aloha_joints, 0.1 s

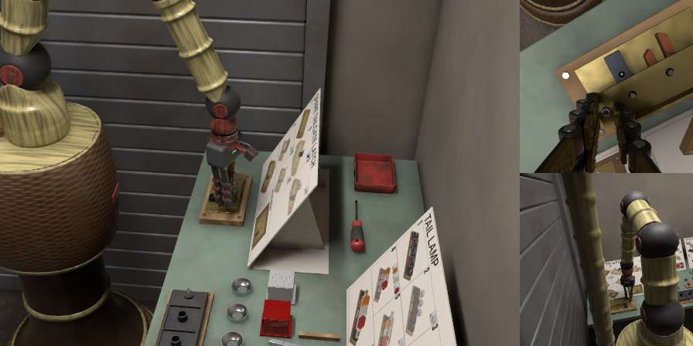R joints 5 15 43 99 -1 23 -154, 502 -38 66, 0 -1 -100, 49 87 -1, 16. Torso joints 260. Base. Camera 646 -1299 1078, -4 80 -59, 100 5 0
[0.079, 0.263, 0.749, 1.731, -0.014, 0.393, -2.693, 0.12, 0.260, 0.000, 0.000, 0.000]

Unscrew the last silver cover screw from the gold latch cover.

[0.078, 0.264, 0.749, 1.730, -0.015, 0.395, -2.589, 0.12, 0.260, 0.000, 0.000, 0.000]
